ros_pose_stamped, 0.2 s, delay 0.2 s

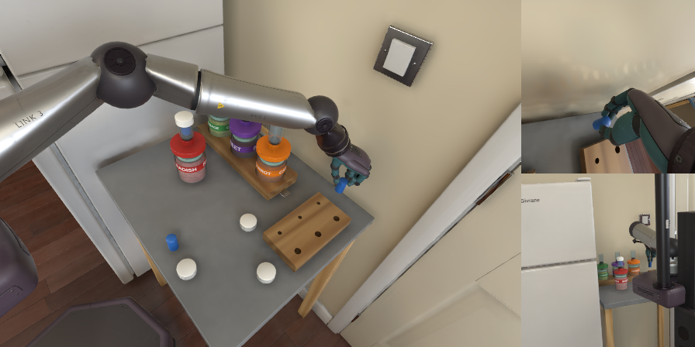R 710 -400 86, 0 0 -100, 59 -80 0, 16, tips 15 32 124, 24 62 125, 7 63 125, -10 40 58, -21 40 53. Camera 171 -468 630, 58 34 -74, 57 -82 7
pose: {position: {x: 0.7102, y: -0.4000, z: 0.0859}, orientation: {x: 0.950, y: 0.313, z: 0.001, w: 0.000}}
gripper: {position: 0.0158}
thumb: {thumb_x: 0.0152, thumb_y: 0.0318, thumb_z: 0.1243}
index: {index_x: 0.0237, index_y: 0.0622, index_z: 0.1253}
middle: {middle_x: 0.0066, middle_y: 0.0631, middle_z: 0.1250}
ring: {ring_x: -0.0096, ring_y: 0.0402, ring_z: 0.0583}
little: {little_x: -0.0213, little_y: 0.0399, little_z: 0.0528}

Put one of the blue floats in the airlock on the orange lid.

pose: {position: {x: 0.6938, y: -0.3385, z: 0.1878}, orientation: {x: 0.932, y: 0.362, z: 0.001, w: 0.001}}
gripper: {position: 0.0008}
thumb: {thumb_x: 0.0158, thumb_y: 0.0425, thumb_z: 0.1211}
index: {index_x: 0.0229, index_y: 0.0570, index_z: 0.1234}
middle: {middle_x: 0.0063, middle_y: 0.0587, middle_z: 0.1235}
ring: {ring_x: -0.0096, ring_y: 0.0417, ring_z: 0.0568}
little: {little_x: -0.0211, little_y: 0.0405, little_z: 0.0519}
